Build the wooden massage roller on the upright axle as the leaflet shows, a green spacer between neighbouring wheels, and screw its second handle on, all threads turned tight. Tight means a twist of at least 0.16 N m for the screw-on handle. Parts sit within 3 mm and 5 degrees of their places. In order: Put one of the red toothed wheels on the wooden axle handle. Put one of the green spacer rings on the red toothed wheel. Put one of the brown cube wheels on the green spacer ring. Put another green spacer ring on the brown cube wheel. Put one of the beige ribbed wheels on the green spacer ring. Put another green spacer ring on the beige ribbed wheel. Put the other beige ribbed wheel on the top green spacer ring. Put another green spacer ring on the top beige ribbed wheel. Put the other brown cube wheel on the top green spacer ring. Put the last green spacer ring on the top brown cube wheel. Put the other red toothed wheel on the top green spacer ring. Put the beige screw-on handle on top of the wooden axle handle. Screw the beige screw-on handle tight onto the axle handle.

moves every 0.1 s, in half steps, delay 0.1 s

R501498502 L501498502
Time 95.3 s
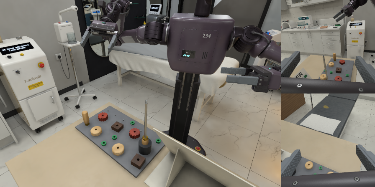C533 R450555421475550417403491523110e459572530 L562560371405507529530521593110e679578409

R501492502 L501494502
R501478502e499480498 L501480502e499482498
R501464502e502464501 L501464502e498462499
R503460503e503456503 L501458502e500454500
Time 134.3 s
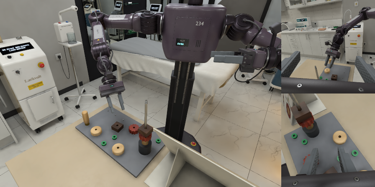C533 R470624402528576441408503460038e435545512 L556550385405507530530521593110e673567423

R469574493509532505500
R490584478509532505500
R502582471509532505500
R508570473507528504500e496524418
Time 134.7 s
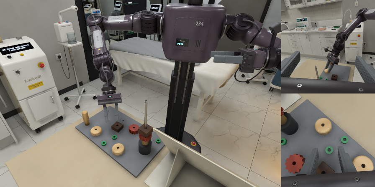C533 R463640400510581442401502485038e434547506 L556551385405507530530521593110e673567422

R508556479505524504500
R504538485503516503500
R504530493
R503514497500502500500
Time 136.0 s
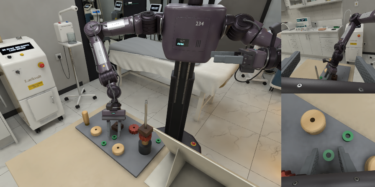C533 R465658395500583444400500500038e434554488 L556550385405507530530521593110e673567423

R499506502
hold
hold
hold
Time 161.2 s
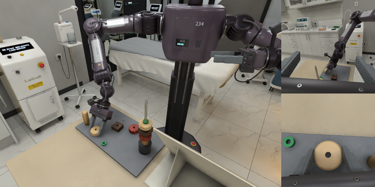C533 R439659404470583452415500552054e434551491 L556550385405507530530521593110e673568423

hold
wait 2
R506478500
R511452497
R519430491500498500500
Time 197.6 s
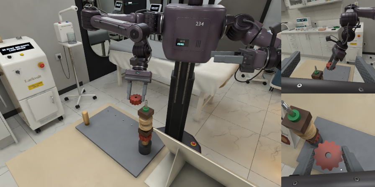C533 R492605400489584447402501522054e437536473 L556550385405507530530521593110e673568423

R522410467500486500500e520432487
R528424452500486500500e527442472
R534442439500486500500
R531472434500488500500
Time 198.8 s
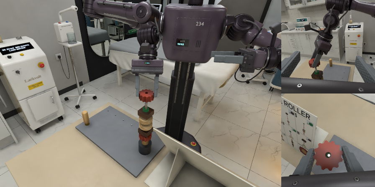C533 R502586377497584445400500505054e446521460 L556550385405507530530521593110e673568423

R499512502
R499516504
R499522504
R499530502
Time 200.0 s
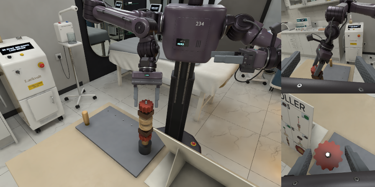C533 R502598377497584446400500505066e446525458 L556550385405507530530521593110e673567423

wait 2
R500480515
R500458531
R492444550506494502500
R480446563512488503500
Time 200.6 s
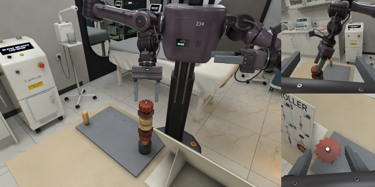C533 R502592382498584446400500505066e445523461 L556551385405507530530521593110e673567423

R453484564515484504500
R425524558517482505485
R409546549519480505500
R409554543517480505500
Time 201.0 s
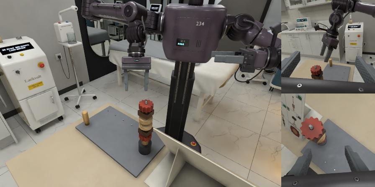C533 R490591394501590456400497492066e438525475 L556550385405507530530521593110e673567423

R412556539517482505500e484530556
R414556540517482505500
R414554538517482505500
R412556539517482505500
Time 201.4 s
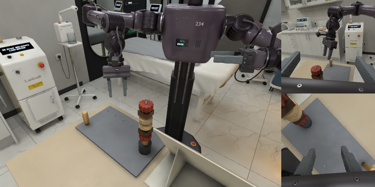C533 R470604403503595469403496477051e434533489 L556550385405507530530521593110e673568423

R412556538517482505500
R413556536517482507500
R413556536517482507500
R415556536517482505500
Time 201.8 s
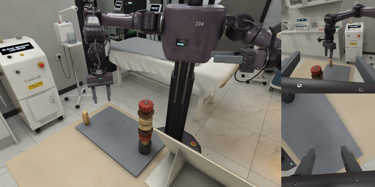C533 R450617411503598483407496463051e433538494 L556550385405507530530521593110e673568423

R417558537517482505500e499502487
R419560535515482506500e502496480
R429556530513484506500e501500473
R446546522512488503500
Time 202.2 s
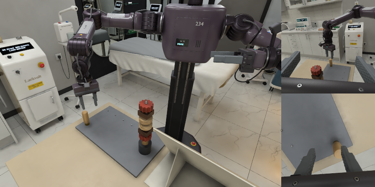C533 R431631419501600496413499450051e433539493 L556551385405507530530521593110e673568423

R465536515
R481526509501498502500
R492512506
hold
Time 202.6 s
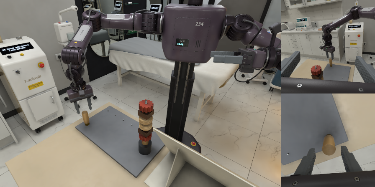C533 R424639421500600500416500446051e434540489 L556550385405507530530521593110e673568423

hold
R504498501
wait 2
R504498501
hold
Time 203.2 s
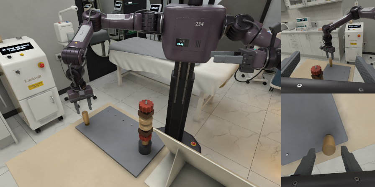C533 R424639421500600500416500446051e434540489 L556550385405507530530521593110e673568423

R504498501
hold
hold
hold
R499516504
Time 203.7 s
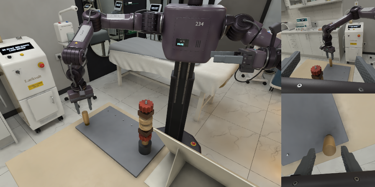C533 R425639421500600500416500446051e434540489 L556550385405507530530521593110e673568423

R496536505
R497546503
R499544502500500500460
R501532502500500500460
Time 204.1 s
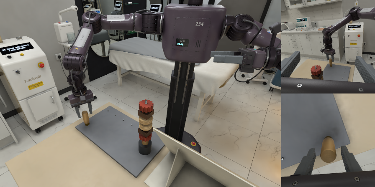C533 R424647422500600500416500446051e434542487 L556550385405507530530521593110e673568423

R501516502500500500460
R503504503
hold
R502498501498500501460
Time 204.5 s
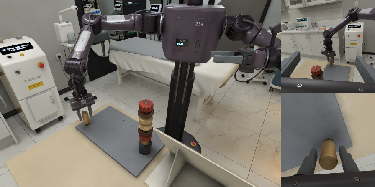C533 R424651422500600500416501446037e434543485 L556550385405507530530521593110e673568423

R502498501500500500470
R502498501500500500500
hold
hold
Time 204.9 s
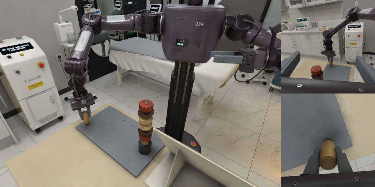C533 R424651422500600500416500446029e434543485 L556550385405507530530521593110e673568423

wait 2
R501486502
R502472501500498500500 L501502502500500500460
R509448498500488500500 L494518507500500500460
R516426494500476500500 L483538508500498500460
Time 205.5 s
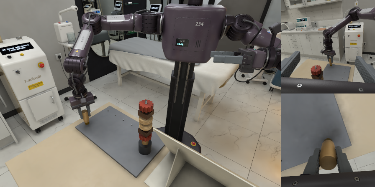C533 R424648421500600500416500446029e434542486 L556551385405507530530521593110e673568423

R529412485500468500500 L473558509502488499500
R543408479500464500500 L466574509504478499460
R556410472502464501500 L464584511507472498468
R561414467502462501500 L462588510507468498500
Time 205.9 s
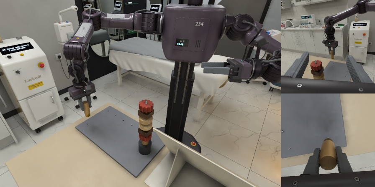C533 R430630418500600499431499428029e434539489 L549563386403507522523519596067e673572426

R566418465500462500500e511456460 L460588508507466498500
R569422461501464498500e517440453 L460590509507466498500
R569424461500464500500e523436448 L462590510507468496500
R573428462500462500500e529434448 L462590508509468496500
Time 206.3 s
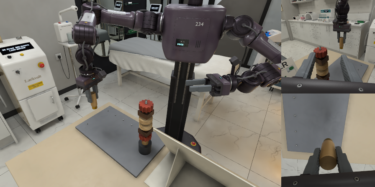C533 R444612410500600500454500411029e436529482 L540583388400509498499513599050e673581433

R575432461500462500500e536432448 L460590509509466498500
R576434459500464500500e544432446 L460590509507466498500
R577436457500464500500e553430446 L460590508507468496500
R578438458500462500500e558436448 L461590506507468496500
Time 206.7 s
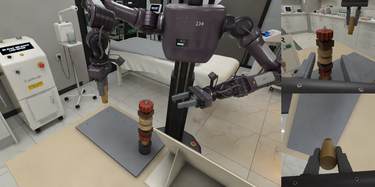C533 R460597401500600500481500402029e443514472 L531603390404511474474507596050e666594440

R581440456501462498500e564440450 L462590504507466498500
R581444454501464498500e568446451 L460590501507466498500
R584450453498464499500e569458449 L457588498507468496500
R586460454498464499500 L456586494507468496500e414544532
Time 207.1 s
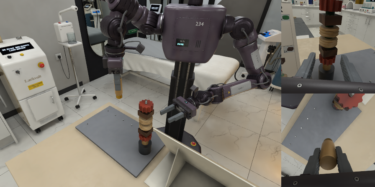C533 R477583390500600500510500401029e457501461 L522624390414516452451503587050e653608451

R577472457500468500500 L459574490507472498500e422530503
R564486464500474500500e559486461 L465556486504478499500e435518481
R549496474500482500500e547486474 L473538484502486499500e454508470
R533502485498490499500e532494482 L482522489e472500467
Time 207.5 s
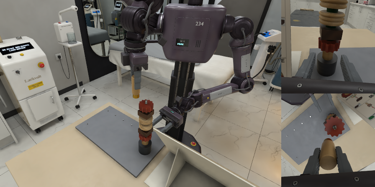C533 R494577380500600500534500406029e471495452 L512640388426520436435500576050e636615453

R518502495 L491508495e488498478
hold
R499496504500500500500
hold
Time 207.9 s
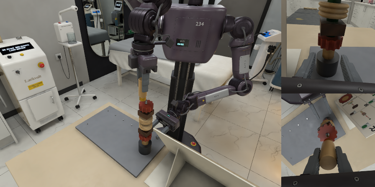C533 R499578378500600500538500408029e474494450 L510643386427521434433500574050e633615449

R502498501 L502500501
R504500501 L501500498
R511500505 L495500495
R518500511 L488502490
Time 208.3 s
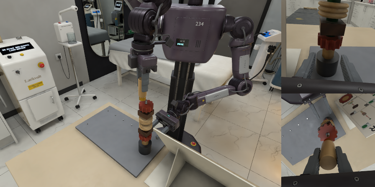C533 R499578378500600500538500408029e475494450 L510643386427521434433500574050e633615449

R518502511 L482504484
R514502508 L478506481e472498475
R507504504 L476506481e472494465
R503504503 L476506481e472494473
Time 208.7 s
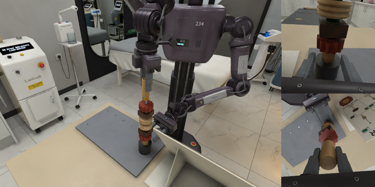C533 R502578379500600500538500408029e475494450 L506645382427521434433500574050e628615446

R501504502 L482504482
R501504502 L488502490
R503504505 L495500496
R503504503 L496498499498500499460
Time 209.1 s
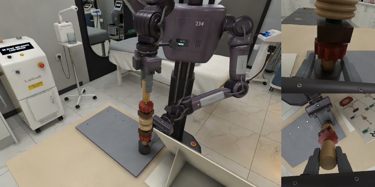C533 R502580379500600500538500408029e474495449 L501646378428521434433500574050e623614442

R503504503 L500498500498500499460
R501504502 L502500501500500500460
R501502502 L502500501500500500460
L501498502500500500470
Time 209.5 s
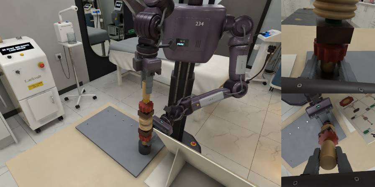C533 R502581379500600500538500408029e474495449 L501646378427521434433500574030e623614442

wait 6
L503496503
hold
hold
R503500503500526500500
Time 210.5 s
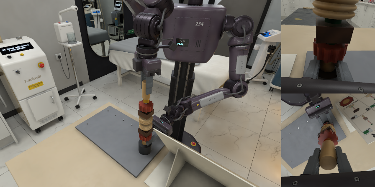C533 R502581379500600500538500408029e474495449 L501646378427521434433500574029e623614442

R503500503500556500500
R501502502500578500500
R501502502500594500500
R503500503500600500500e500510492
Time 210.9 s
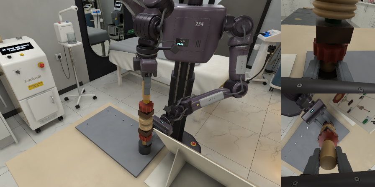C533 R502582379500600500502500400029e472498448 L501646378427521434433500574029e623614442

R503502503500602500500 L503496503
R503502503500602500500e504502495
R501502502500602500500
R503502503500602500500e505500495
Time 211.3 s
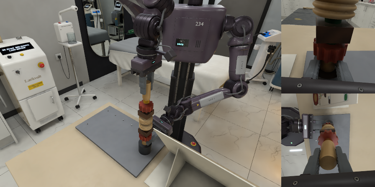C533 R502582379500600500431500428029e471499448 L501646378427521434433500574029e623614442

R503502503500602500500
R503502503500602500500e505500495
R501502502500602500500
R503502503500602500500e505502495
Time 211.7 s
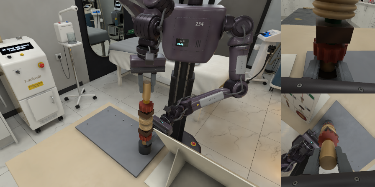C533 R502582379500600500400500498029e471499448 L501646378427521434433500574029e623614442

R503502503500602500500e508498494
R503502503500602500500e508500494
R501502502500602500500e504504493
R501502502500602500500e504504493
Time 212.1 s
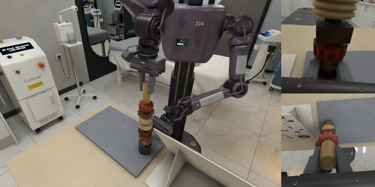C533 R502582379500600500428500569029e471499448 L501646378427521434433500574029e623614442

R501502502500602500500e504504493
R503502503502602501500e506502493
R501502502502602501500e504504493
R501502502500602500500e504504493
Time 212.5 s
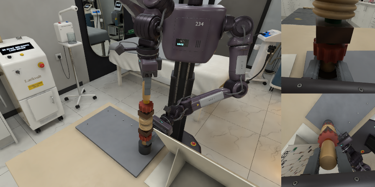C533 R502582379500600500498500600029e471499447 L501646378427521434433500574029e623614442

R501502502500604500500e502506492
R501502502500602500500e506502493
R501502502500602500500e504504493
R503502503500602500500e504504493
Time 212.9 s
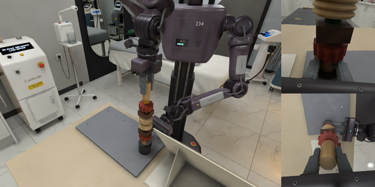C533 R502582379500600500570500571029e471499447 L501646378428521434433500574029e623614442

R501502502500602500500e502504492
R501502502500602500500e504502495
R501502502500600500511
R501502502500582500500
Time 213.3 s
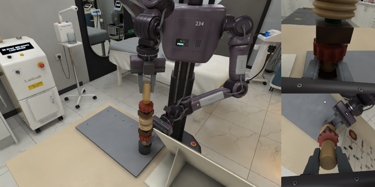C533 R502582379500600500600500501029e471499447 L501646378427521434433500574029e623614442

R501502502500552500500e500510492
R501502502500504500500
R503498503500456500500
R505496504500424500500
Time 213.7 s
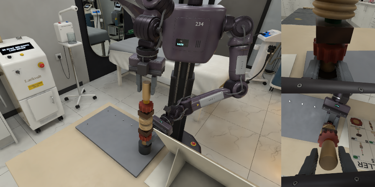C533 R502583379500600500594500465040e470501447 L501646378428521434433500574029e623614442

R503498503500404500500e515482504
R503498503500398500500
R503496503498398499500
R503498503498398499500
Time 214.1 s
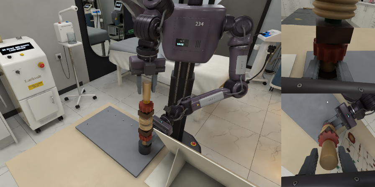C533 R502582379500600500595500531040e473497448 L501646378428521434433500574029e623614442

R501498502500398500500
R501498502499396502500e509498496
R503498503498396501500
R503498503500398500500e502504494
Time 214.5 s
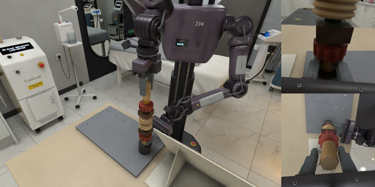C533 R502582379500600500544500590040e475495449 L501646378427521434433500574029e623614442

R503498503500398500500
R501500502500398500500e502504494
R501498502500396500500e500508492
R501498502500396500500
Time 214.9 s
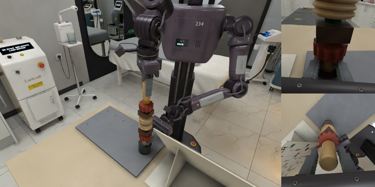C533 R502582379500600500467500594040e475495449 L501646378427521434433500574029e623614442

R503498503500398500500e502504494
R503498503498398499500
R501498502498398499500e501504496
R503498503499396502500e502506492
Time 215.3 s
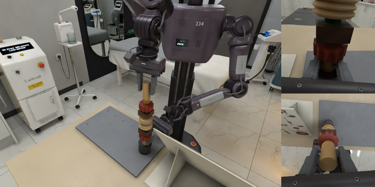C533 R502582379500600500409500542040e474495449 L501646378428521434433500574029e623614442

R503498503500396500500
R503498503500396500500e505500495
R503498503500398500500
R501498502500398500500e502506494
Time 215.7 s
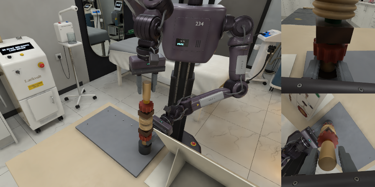C533 R502582379500600500407500464040e475494449 L501646378428521434433500574029e623614442

R501498502498396499500
R501500502500398500500e502504494
R503498503500398500500e500506492
R503498503500398500500e504502495
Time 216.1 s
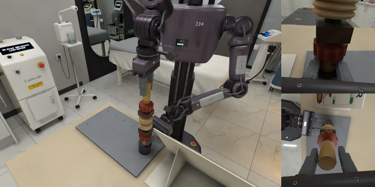C533 R502582379500600500460500408040e475494449 L501646378427521434433500574029e623614442

R503498503500400500480
R503498503500418500500
R503498503500442500500
R503498503500470500500
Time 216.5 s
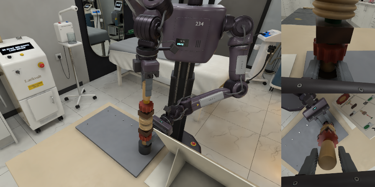C533 R502582379500600500530500405040e476493450 L501646378428521434433500574029e623614442

hold
hold
hold
hold
R501498502500526500500
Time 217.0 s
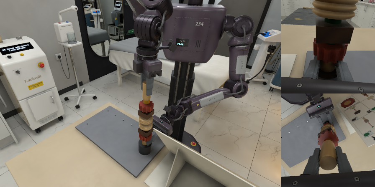C533 R502582379500600500543500410029e477492450 L501646378427521434433500574029e623614442

R501498502500556500500
R503498503499582502500
R503498503499598502500
R501498502500604500500
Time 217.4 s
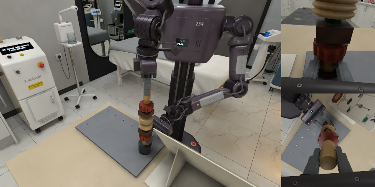C533 R502582379500600500496500400029e475494449 L501646378427521434433500574029e623614442

R501498502500606500500
R501498502500606500500
R503498503499606502500e502506494
R503498503499606502500e507498498
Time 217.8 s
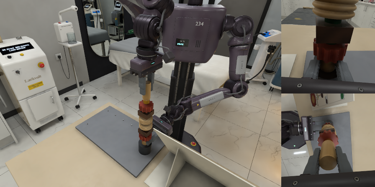C533 R502582379501600500424501435029e471500447 L501646378428521434433500574029e623614442

R503498503499606502500e507498496
R501498502500606500500e504502495
R501498502500606500500e505502495
R503498503500606500500e504504493
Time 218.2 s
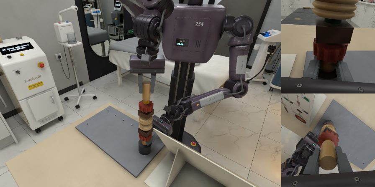C533 R502582379500600500401500510029e471499447 L501646378427521435433500574029e623614442

R503498503499606502500e504502493
R503498503500606500500e505500495
R501498502500606500500e505502495
R503498503500606500500e506502493
